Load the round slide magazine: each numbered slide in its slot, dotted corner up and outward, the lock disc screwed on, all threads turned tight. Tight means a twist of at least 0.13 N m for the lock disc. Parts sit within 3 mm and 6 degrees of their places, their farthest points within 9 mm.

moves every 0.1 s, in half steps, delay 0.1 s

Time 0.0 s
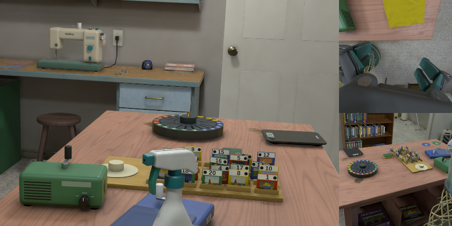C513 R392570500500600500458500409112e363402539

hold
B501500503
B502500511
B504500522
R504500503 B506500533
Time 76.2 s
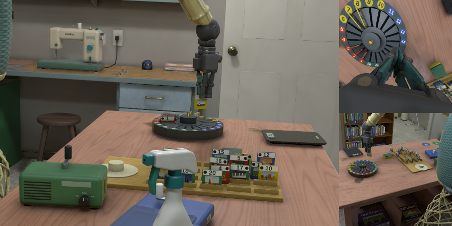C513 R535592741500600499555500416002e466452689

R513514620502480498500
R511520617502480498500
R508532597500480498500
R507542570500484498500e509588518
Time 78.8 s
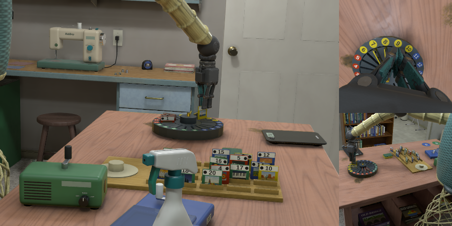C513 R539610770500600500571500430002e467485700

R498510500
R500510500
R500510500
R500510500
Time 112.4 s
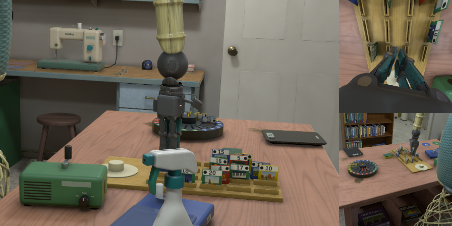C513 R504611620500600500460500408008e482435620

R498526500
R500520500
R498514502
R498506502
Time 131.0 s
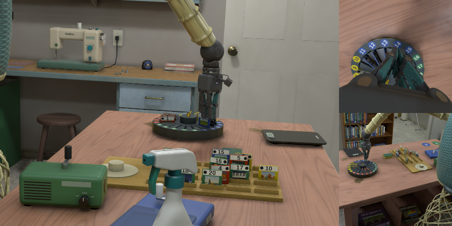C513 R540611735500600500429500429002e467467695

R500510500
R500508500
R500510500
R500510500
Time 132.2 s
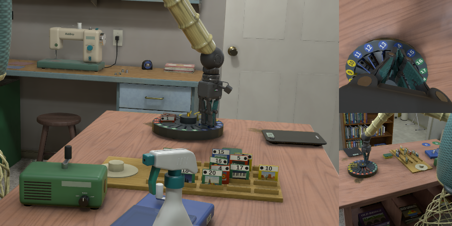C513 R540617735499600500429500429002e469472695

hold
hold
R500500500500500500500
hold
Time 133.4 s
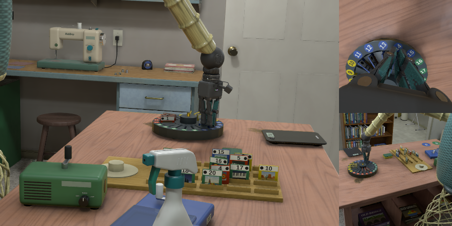C513 R540615735500600500430500429008e468469695

R507444457500518500500
R514452425500538500500
R518468404500554500500
R523478388500562500500
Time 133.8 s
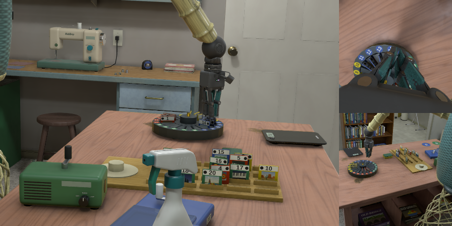C513 R542605723501600500416500445008e468457690

R522488382500566502500
R522492378500568502500
R521496376500568500500
R521498376500568500500
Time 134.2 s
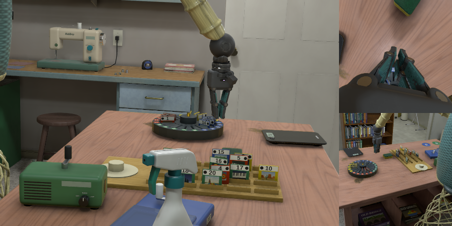C513 R547603697500600500400500493008e471452681

R522500378500568500500
R522500378498568500500
R522500380498568500500
R522498380500568500500
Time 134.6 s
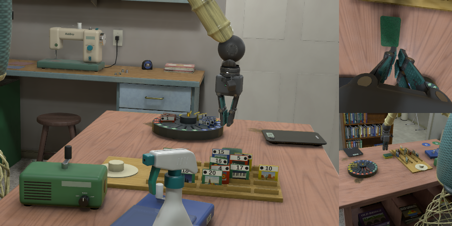C513 R551603670500600500410500544008e476452672

R520500380500566500500
R520500378500568500500
R522500378500568500500
R522500380498566500500
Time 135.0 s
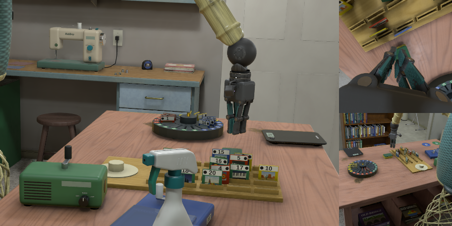C513 R556602643500600501444499583008e481454662

R520502382498566500500
R520502392500562500500
R516504403500554500500
R513506419498544500500
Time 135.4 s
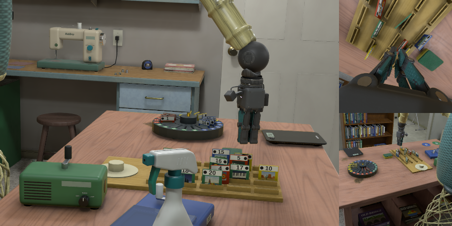C513 R561603618500600501489499599008e487459653

R510506441498534500500
R508506467500522500500
R503506482500512500500
hold
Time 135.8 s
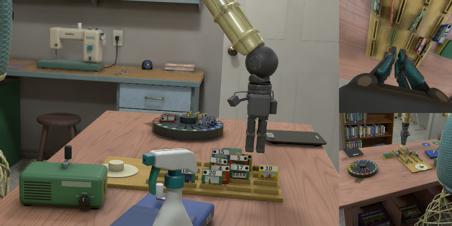C513 R563605607499600501512499599008e489463649

hold
hold
hold
hold
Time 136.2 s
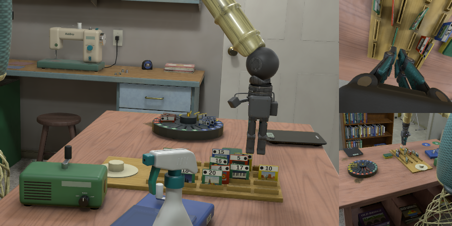C513 R563605606500600500513500599008e489463649

R498498502
hold
hold
R500500502
hold
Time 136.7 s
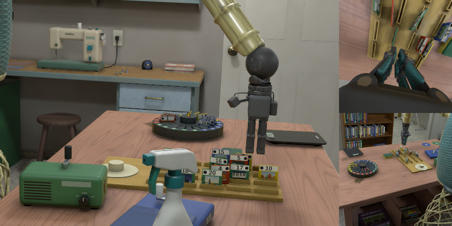C513 R563605606500600500513500599008e489463649

hold
R504500499
R512502498
R521510497
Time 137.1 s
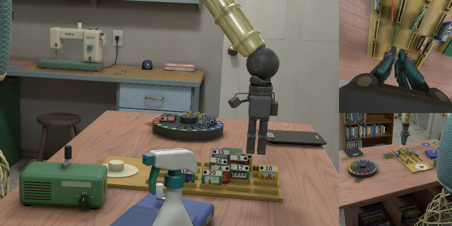C513 R564605606500600500513500599008e489464649

R527518498
R523524498
R512526498
R504528499
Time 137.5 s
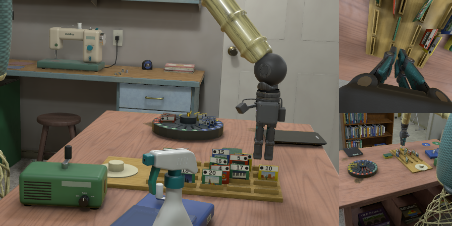C513 R569611606499600500513500599008e491471647

R502526500
R498524502
R498518502
R500508500
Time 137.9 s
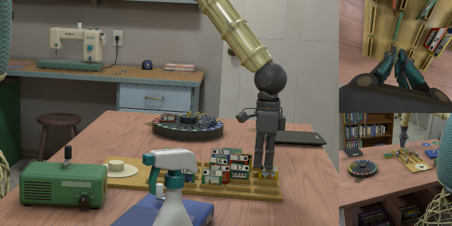C513 R569616606499600500513500599008e492475647

R500502500500500498492
hold
hold
hold
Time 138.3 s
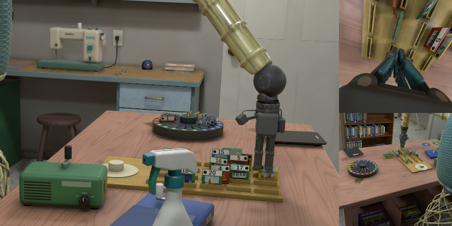C513 R569616606500600500513500599002e492475646

hold
R498486502
R498470502
R500440502
R499414504
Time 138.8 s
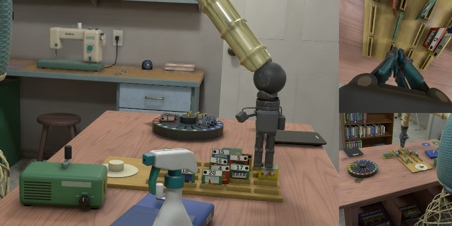C513 R569612606500600501513499599002e491470647

R492412535498482502500
R485426579498458502500
R481450612498436502500
R479470628500420502500
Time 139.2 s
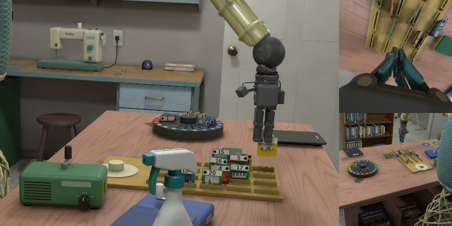C513 R567595617501600500492500600002e484455656

R478486630500414502500
R478492630502412500500
R478498632502412500500
R478498634502412500500
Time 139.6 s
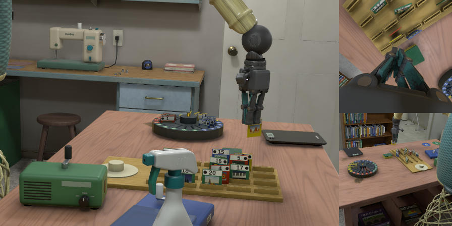C513 R562592645500600500433500574002e478449664

R478500634500412500500
R478498630500412500500
R478498632500412500500
R478500630500414500500
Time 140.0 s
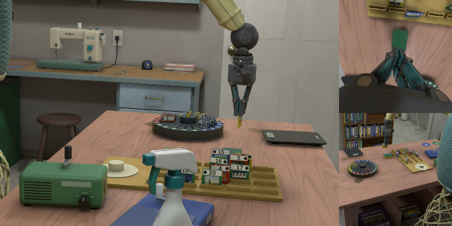C513 R558592675500600499401500515002e474447673

R478500632502414502500
R478498630502414502500
R478498632502412500500
R476500632500412500500
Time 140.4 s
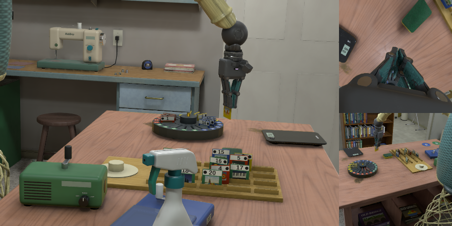C513 R553592704500600500413500450002e471450680

R478502632500412500500
R478502634502412500500
R478504630502414500500
R477508628502412500500
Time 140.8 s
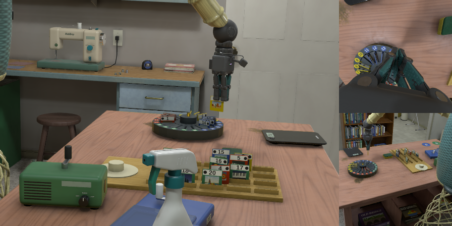C513 R548592733500600499464499407002e470458687

R480514622502416498500
R482522609500426498500
R486534585500436500500
R491542555502450500500
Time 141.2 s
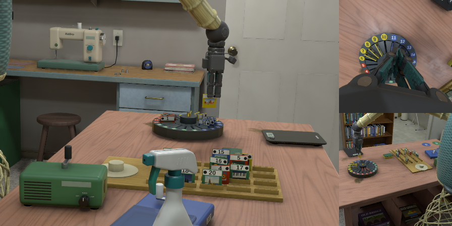C513 R544596759500600499523499403002e469472694

R495538528502466500500
R499528508502480498500
R498514500502490498500
hold
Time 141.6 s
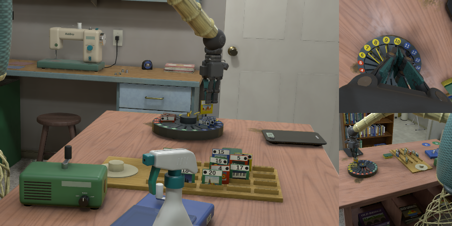C513 R543603764500600500545500411002e470479695

hold
R500500500
hold
R500502500
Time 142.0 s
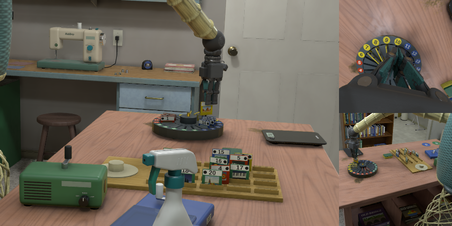C513 R543604764500600500546500411002e470479695

R500506500
R500510500
R500510502
R500510502
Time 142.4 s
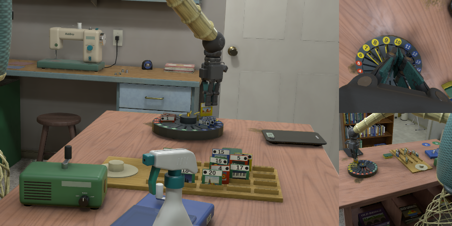C513 R543605764500600500546500411002e470481695

R500510500
R500512500
R500512500
R498512500
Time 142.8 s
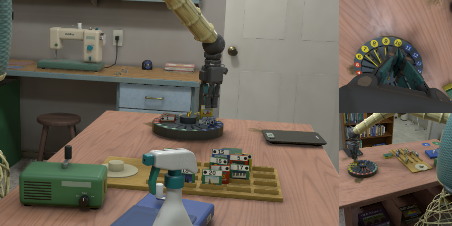C513 R543608764500600500546500411002e470484696

R498508500
R500508500
R500510500
R500512500
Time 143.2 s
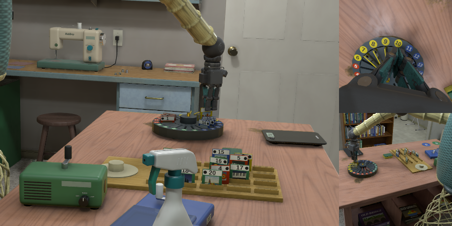C513 R543610764500600500546500411002e470485696

R500512500
R500512500
R500510500
R500510500
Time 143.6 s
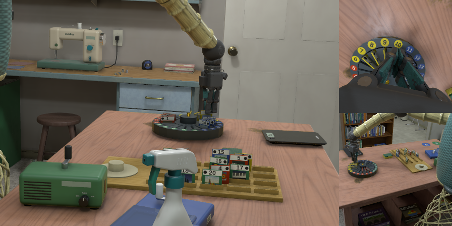C513 R543613764500600500546500411002e470488696

R500510500
R500510502
R500510502
R500512500500500500500
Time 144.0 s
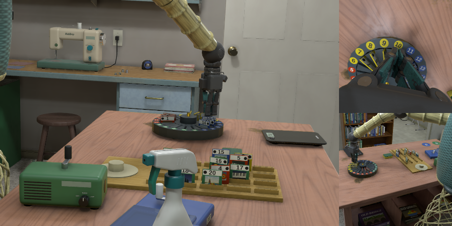C513 R543615764500600500546500411002e470490696

R500512500
R500510500
R498508500
hold
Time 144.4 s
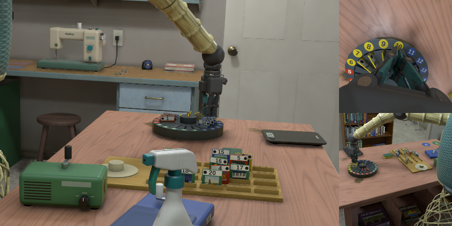C513 R543617764500600500546500411002e470492696

hold
R500500500
hold
hold
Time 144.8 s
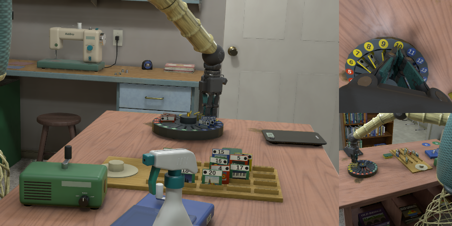C513 R543617764500600500546500411002e470492696

hold
R500500500500500500510
R500500500500500500503
R500498500
R500488500
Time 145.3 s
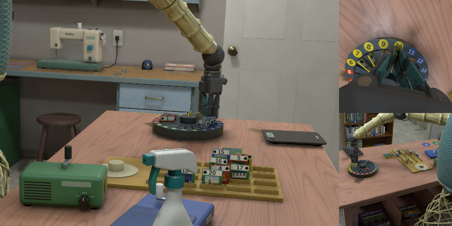C513 R543617764500600500546500411008e470492696

R499474496500498500500
R495454479500492500500
R495444455500480500500
R496450424500460500500
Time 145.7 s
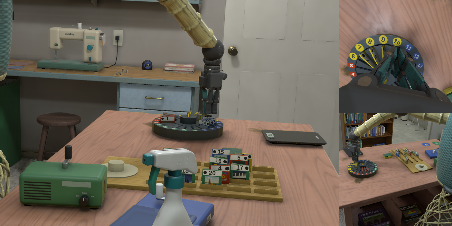C513 R543608759500600500553500415008e471479693

R492466401500440500500
R491478383498428502500
R490484375498422502500
R489492370500420502500
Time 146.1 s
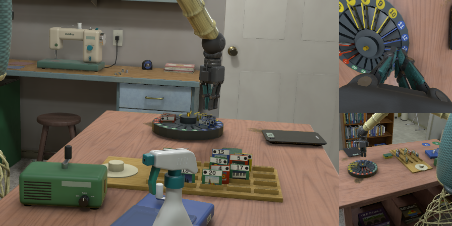C513 R541603735501600500588499452008e478461675

R489496370500422502500
R491500371500422500500
R491500369498420500500
R489500370498422502500e527480375
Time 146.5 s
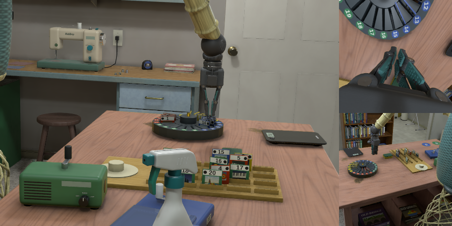C513 R539602707501600500599499510008e485452650

R489500372498422502500e524488370
R491500371500422502500
R489500370500422502500
R489502372498422500500
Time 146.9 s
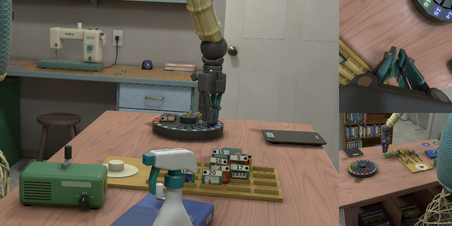C513 R536603678500600501576500565008e489450621

R490502377498424500500
R489502383498428502500
R489504393500434500500
R492506412500446500500
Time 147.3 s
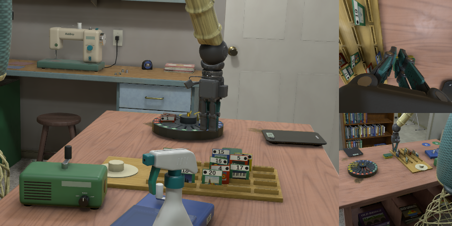C513 R534603652500600500531499595008e487450594

R495506434498458502500
R496506461498472502500
R497508479500484500500
R497504491
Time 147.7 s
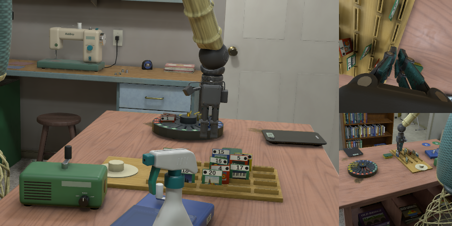C513 R533605642500600500508500600008e486453584

hold
R500498500498500500500
hold
R502500502
